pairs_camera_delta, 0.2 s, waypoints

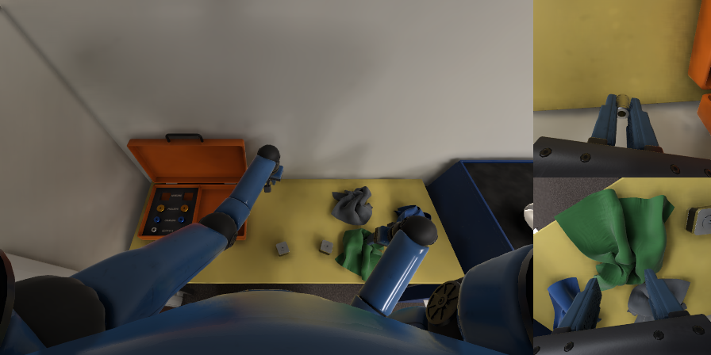R 387 225 753, 4 41 91, -96 -24 16, 58. L 20 13 958, 6 39 92, -96 -24 16, 18. Base. Head 0 57. Camera 887, 0 -54 -84

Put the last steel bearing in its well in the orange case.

R: position x=+0 y=+0 z=+0 | L: position x=-14 y=-6 z=-27 rotation rx=-0.1 ry=-0.2 rz=-0.2 grip=-6 | base forward=+0 left=+0 turn_left=+0.0
